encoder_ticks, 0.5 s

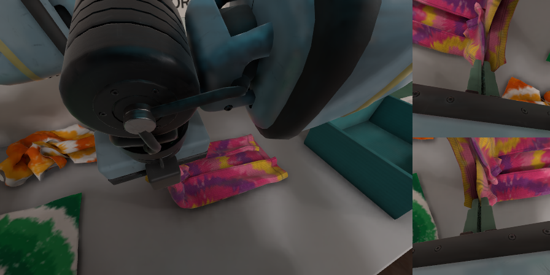R joints 152 7 -90 110 -85 81 82, 424 68 123, 32 12 -94, 37 -93 0, 3. L joints 136 27 -82 84 109 -102 -99, 546 111 123, -14 -12 -98, -35 93 -7, 3. Torso joints 254. Base. Head 0 42. Camera 243 0 361, 74 0 -67, 0 -100 0
3779,2130,1019,3295,1085,2972,2980,3,3601,2351,1119,3000,3283,891,925,3,254,0,0,2048,2046,2525

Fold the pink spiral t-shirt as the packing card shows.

3787,2217,1040,3321,1104,3015,2913,1,3623,2268,1130,2909,3283,909,924,0,255,0,0,2048,2046,2526
